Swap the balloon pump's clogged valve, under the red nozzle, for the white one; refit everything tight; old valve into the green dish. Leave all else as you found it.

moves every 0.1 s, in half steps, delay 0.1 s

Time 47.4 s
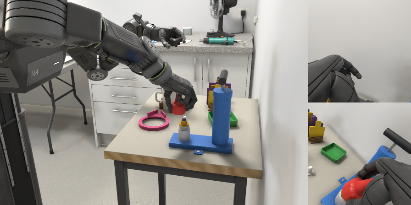C521 R515578443503596528600495506032t513513605i520559605m505558605r492536547l482535543e450510371 L518545512539543418408522468028t513490604i513435605m505464563r492466556l482467551e432580574

R446514473544518499500 Lt500486498i501517497m500500498r500500498l501500498
R446516473544518499500 Lt500498500i500501500m500500499r500500499l501500500
R446516475544520499500 Li500499500
R446518475544520499500 Lt500502501i499493502m500500501r500500501
R448520477542518497500
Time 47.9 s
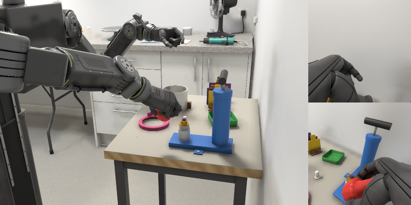C521 R504581439510582557599495490032t513513605i520559605m505558605r492536547l482535543e436525356 L518545512538543418408522468021t513485605i513439605m505464562r492466555l483467550e432580574

R452522477542518497500 Li500499500
R462528483542518497500e426586471 L498500498
R472532486540516499500e430594483
R482532492532514499500e442590495 L498500500
R490526494522510500500e454578503
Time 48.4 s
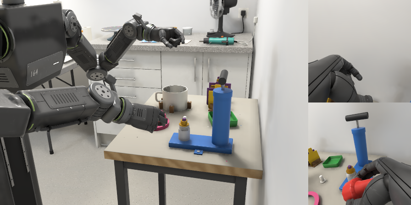C521 R497585436518564575597499478032t513513605i520559605m505558605r492536547l482535543e423540350 L518545512539543418408522468021t513484605i513438605m505464562r492466556l483467550e432580574

R496516496e470552504
Re486528504
L498500500
hold
hold
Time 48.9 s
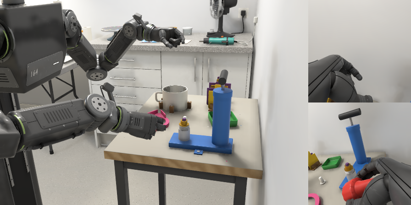C521 R496588435521558578597500474032t513513605i520559605m505558605r492536547l482535543e417550350 L518545512539543418408522468021t513484605i513438605m505464562r492466556l483467550e432580574

hold
hold
hold
L496498500
L494498500
R498498502
L496498500
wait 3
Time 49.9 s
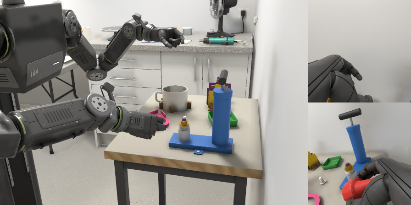C521 R496588436521558578597500474032t513513605i520559605m505558605r492536547l482535543e417550351 L518545512539543418408522468021t513484605i513438605m505464562r492466556l483467550e431581574

L498498496
L500500484498502502500e510494502
Rt501523495i498486496m500490497 L503500466494506504500e522494498
L507502448492510506500e536494493
L509504428490512508500e548494487
L507506408490516510500e560490483
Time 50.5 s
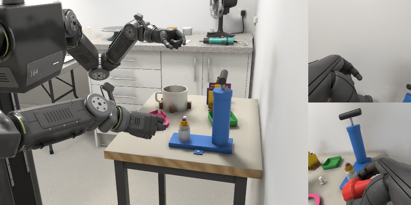C521 R496588436521558578597500474032t512513605i520558605m506558606r492536547l482535543e417550351 L519546504533541415406518472021t513484605i513438605m505464562r492466556l483467550e437580573

L502510392490518512500e570486479
L498514380492520514500e578478477
L492518372494520514500e584470475
L486524370498520516500e586460475
L482532374504518516500e586452475
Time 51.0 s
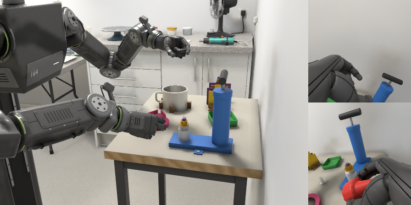C521 R496588436521558578597500474032t512513605i520558605m506558606r492536547l482535543e417550351 L519549478517539409401507484021t513484605i513438605m505464562r492466556l483467550e453575568

L478542384508516514500e584442477
L478552400512512512500e578436481
L479562418516508510500e572430483
R498498500 L485568438520504508500e564426485
Rt503523495 L491570460522500506500e556424489
